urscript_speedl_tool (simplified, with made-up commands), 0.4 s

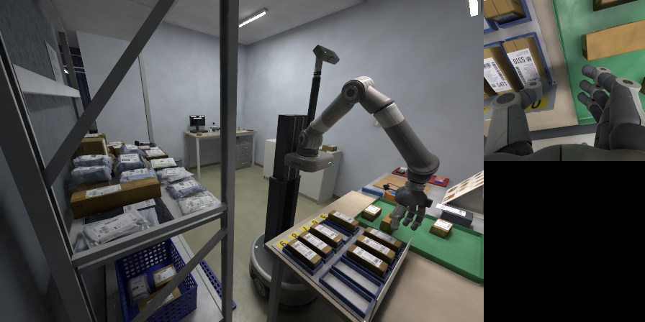R 720 482 655, 0 100 0, 93 0 37, 59, tips 0 -42 176, 30 40 178, 0 40 178, -30 40 178. Base. Camera 1434, 1 31 95, 100 -3 0

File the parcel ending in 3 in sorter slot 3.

speedl(in_tool([-0.020, 0.275, -0.002, 0.01, 0.00, 1.36]), a=5)
rq_move(156)
set_thumb([0.000, 0.000, 0.000])
set_index([0.000, 0.000, 0.000])
set_middle([0.000, 0.000, 0.000])
set_ring([0.000, 0.000, 0.000])
set_base([0.000, 0.000, 0.000])
